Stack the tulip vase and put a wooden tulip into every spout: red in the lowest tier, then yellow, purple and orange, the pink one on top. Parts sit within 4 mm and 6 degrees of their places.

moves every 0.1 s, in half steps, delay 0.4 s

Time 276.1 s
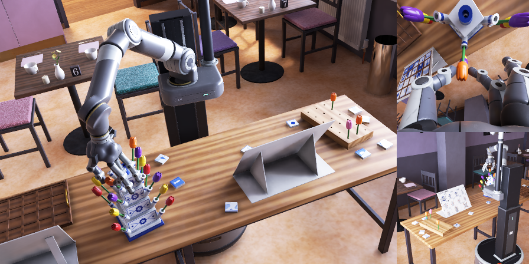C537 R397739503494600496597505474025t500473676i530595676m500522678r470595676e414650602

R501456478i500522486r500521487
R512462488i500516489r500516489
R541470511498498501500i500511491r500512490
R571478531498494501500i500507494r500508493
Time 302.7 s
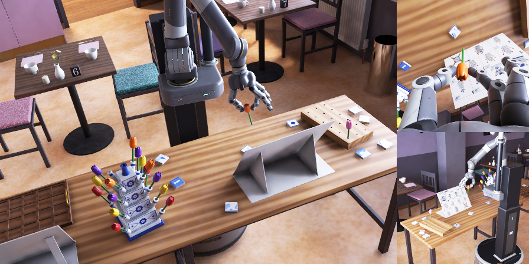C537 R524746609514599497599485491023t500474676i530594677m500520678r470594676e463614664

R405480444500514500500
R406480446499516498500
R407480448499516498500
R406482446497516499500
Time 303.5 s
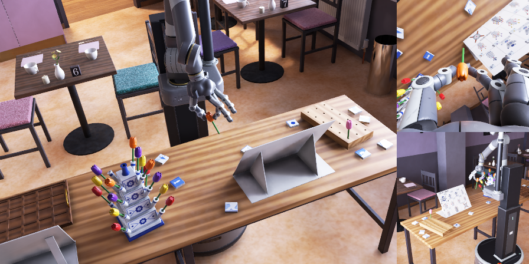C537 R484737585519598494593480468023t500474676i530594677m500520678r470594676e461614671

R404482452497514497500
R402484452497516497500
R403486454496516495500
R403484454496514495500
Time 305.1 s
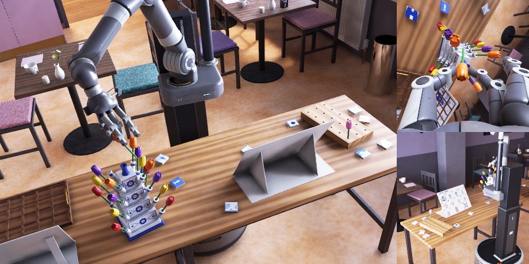C537 R396723545528593476568464436023t500474676i530594677m500520678r470594676e434621636

R441510488
R475518493500504500500
R497514497
hold
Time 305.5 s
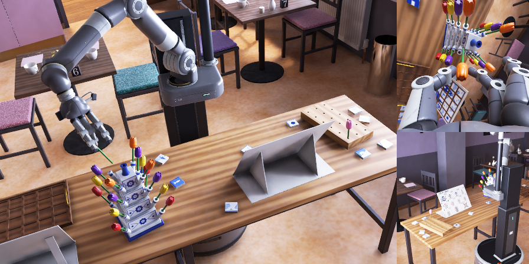C537 R374723540529592474562461432023t500474676i530594677m500520678r470594676e421629627

hold
hold
hold
R502500499
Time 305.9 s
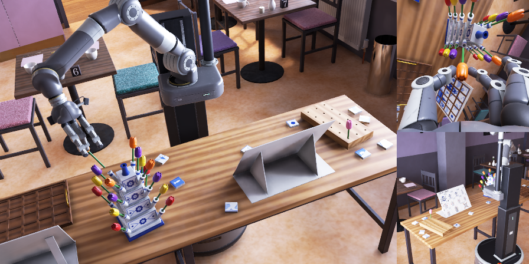C537 R368726538529592474560461430023t500474676i530594677m500520678r470594676e415633623

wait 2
R510510502496500500500
R517520504494502500500
R519526503
R516528497
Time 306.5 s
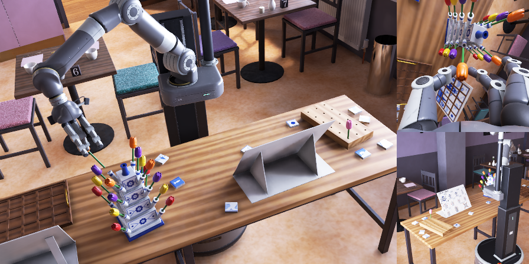C537 R368726538528592473560461430023t500474676i530594677m500520678r470594676e416633623

R519534494
R522536495
R522534495
R517530495
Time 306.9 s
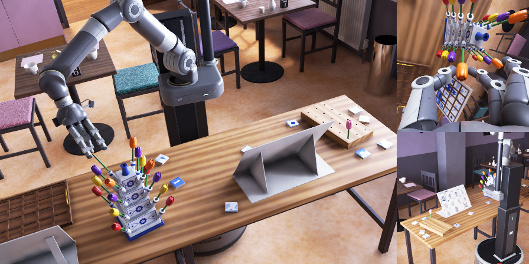C537 R372730539528591470560459431023t500474676i530594677m500520678r470594676e417632625

R508518499
hold
hold
R500500500
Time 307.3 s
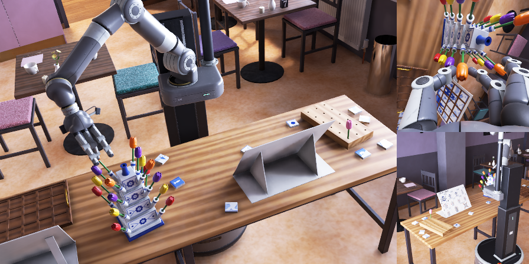C537 R376738537528591471560459431023t500474676i530594677m500520678r470594676e417632623

hold
hold
R501500502t500505499m500492498
R503502501t500499500m500499500
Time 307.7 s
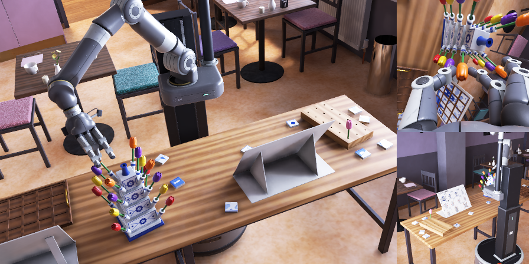C537 R377739537528591470560459431023t500474676i530594677m500520678r470594676e417632623

Rt500498500m500501500
Rt500497500m500503500
R500500500t500497500m500504500
R496494500t500492500i500509496m500510500r500509496
R484474504t500491500i500519490m500511500r500517491
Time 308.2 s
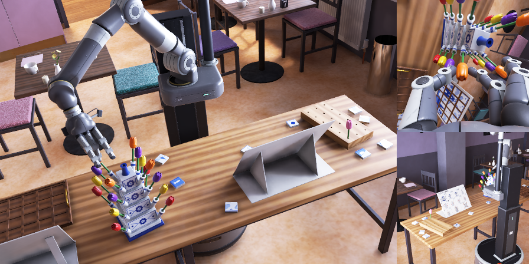C537 R377739537528591470560459431024t500474676i530594677m500521679r470594676e417632623

R477456507t500494500i500523486r500517491
R480452510i500519487r500516489
R498460512i500512491r500514489
R536468519i500508494r500512491
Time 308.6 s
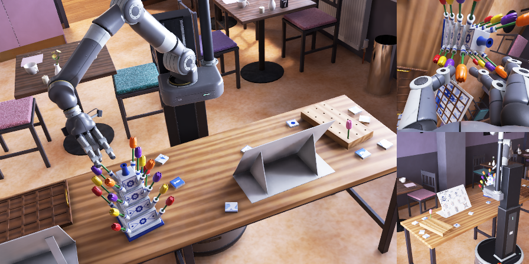C537 R377739537528591470560459431033t500470676i530596676m500526679r470596676e417633623

R573476528500498500500i500504496
R595480536501496502500i500502498r500504497
R595484534502494504500i500503497
R561492520i500503497
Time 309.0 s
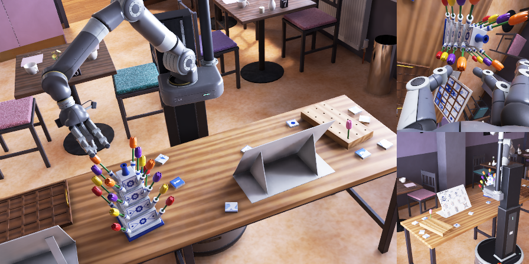C537 R373730539528591470560459431047t500464676i530620661m500534679r470616664e418631626

R520498507i500505496
hold
Ri500504496
R510498502i500501499
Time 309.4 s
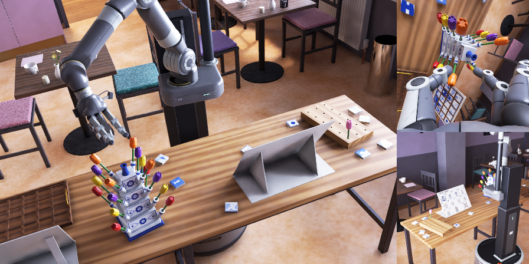C537 R392725546527592471562460432047t500464676i530621660m500534679r470625657e431622636

R547496515500498500500
R586492529501496502500
R606492536502494504500
R609494537502494504500
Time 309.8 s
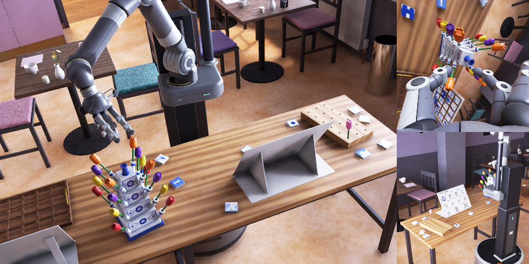C537 R394725547527592471562461432047t500464676i530625657m500534679r470625657e432621637

R605498534502494504500
R605500534502492504500
R607502533502492504500
R607504533503492501500
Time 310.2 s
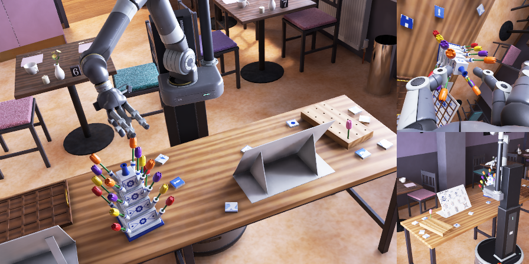C537 R410724552527592472565462434047t500464676i530625657m500534679r470625657e441617645

R607504533503492501500
R606506531502492504500
R607508533502494504500
R607510533503494501500
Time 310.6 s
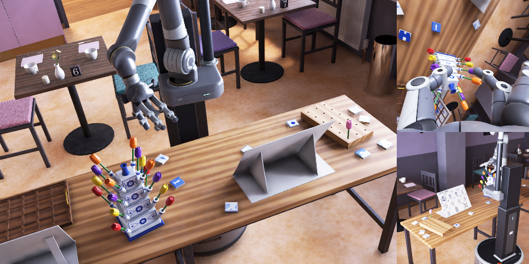C537 R433724560525593474569464437047t500464676i530625657m500534679r470625657e452615658

R605512532503492501500
R605514532502492504500
R606514531502492504500
R606516531501492502500e513502514
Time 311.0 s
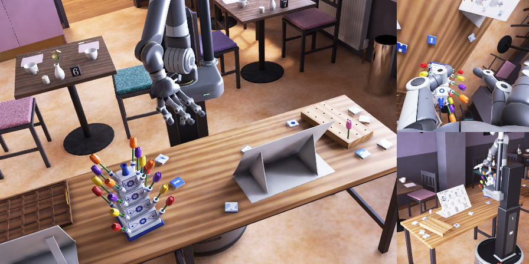C537 R457726567523594476573467440047t500464676i530625657m500534679r470625657e459614669

R606518529501492502500e511500506
R605518532501492502500e507500497
R606520531501492502500e503498486
R606520531501492502500e500498474
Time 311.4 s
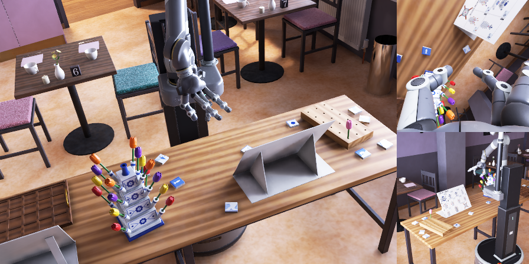C537 R481729574521595479577470444047t500464676i530625657m500534679r470625657e462615675

R606522529501492502500e497498462
R604522530501492502500
R605524532503492501500
R604524530503492501500
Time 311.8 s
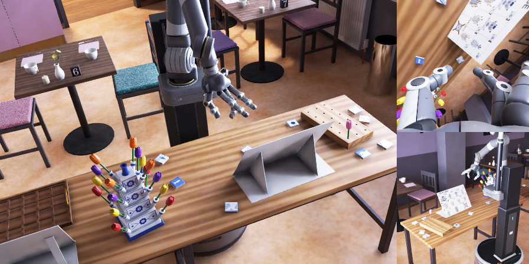C537 R504733581520596481581473448047t500464676i530625657m500534679r470625657e464615674

R598524526501492502500
R591524527501492502500
R588524528501494502500e520522403
R587524526501494502500e534526416
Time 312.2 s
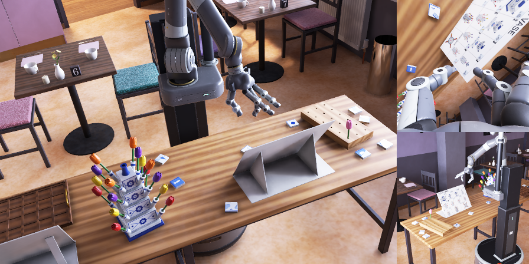C537 R527738588518597483585476453047t500464676i530625657m500534679r470625657e463615662

R589526526501494502500e549530430
R595528530501494502500e562536437
R600530532501494502500e574540445
R601532534499492503500e581544455
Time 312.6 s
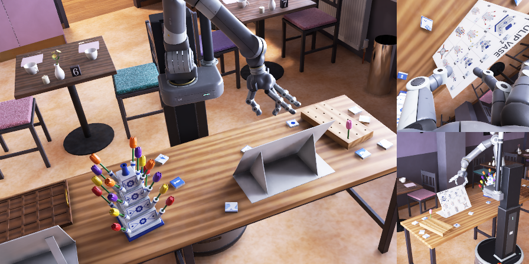C537 R547743594516598485588479457047t500464676i530625657m500534679r470625657e464618639

R601532534499492503500e585548464
R600532532501494502500e586550473
R600532532500494500500e587552481
R601534534500494500500e587556490
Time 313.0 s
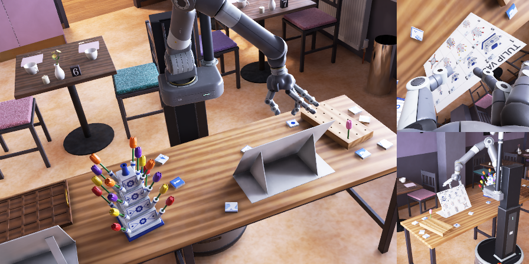C537 R568750600514598487590482461047t500464676i530625657m500534679r470625657e478626624

R599534534501494502500e586562499
R599536534501492502500e585566506
R598536532500494500500e583568513
R599536534500494500500e582572520
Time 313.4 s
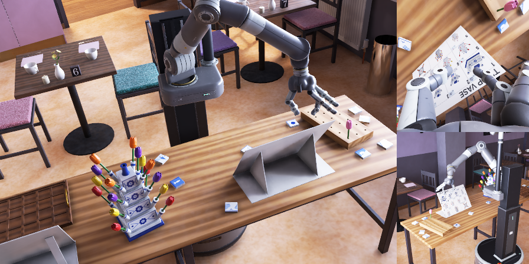C537 R591757608512599488593484466047t500464676i530625657m500534679r470625657e497638617

R599538534500494500500e581578527
R599540534e579584534
R595540534499496498500e576588542
R587542533e569592545
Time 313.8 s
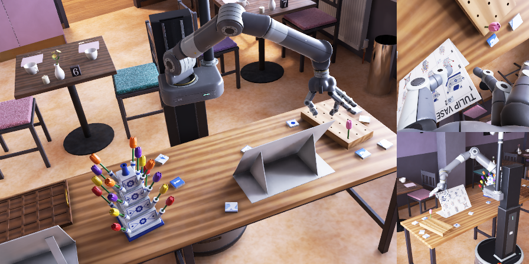C537 R613765615510599490594487470047t500464676i530625657m500534679r470625657e517653617

R577542528
R548540517
R522532506
R506514498499500498500
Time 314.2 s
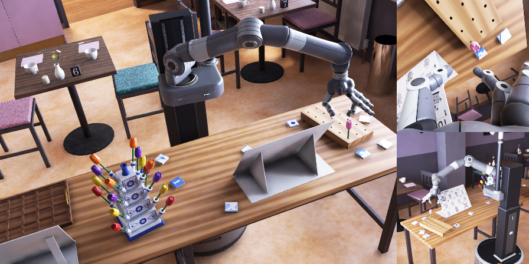C537 R634774623509599490596489473047t500464676i530625657m500534679r470625657e535672625

R502502499
hold
hold
hold
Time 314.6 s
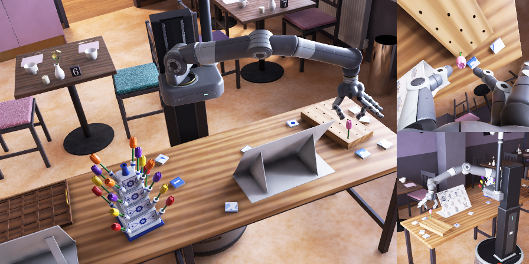C537 R646783628509599490596488473047t500464676i530625657m500534679r470625657e544688633

hold
hold
R499498498
hold
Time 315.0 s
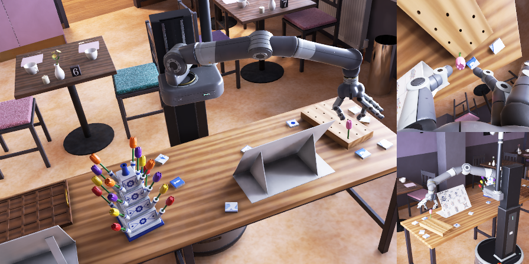C537 R646783628509599490596488473047t500464676i530625657m500534679r470625657e544688633

hold
R498502501t500502500m500498500
R498514501t500506500m500494500
R498528501
R498540501t500506500m500494500
